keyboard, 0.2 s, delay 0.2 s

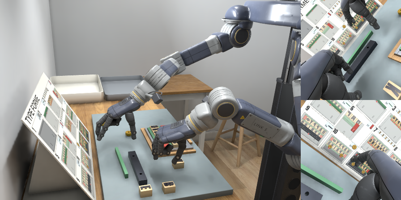R -101 432 810, -13 99 -4, -94 -14 -30, 96, tips 16 -12 123, 23 106 124, 6 104 125, -10 41 66, -21 39 60. L 55 432 685, -13 99 3, 98 14 -17, 24, tips 15 -20 124, 15 -74 126, 7 -44 74, -10 -40 66, -22 -39 59. Base. Camera 518, 1 35 94, 100 -3 0

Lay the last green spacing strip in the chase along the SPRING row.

R> f4 w1 x22 thumb 0 12 0 index 0 -9 0 middle 0 -8 0 L> x1
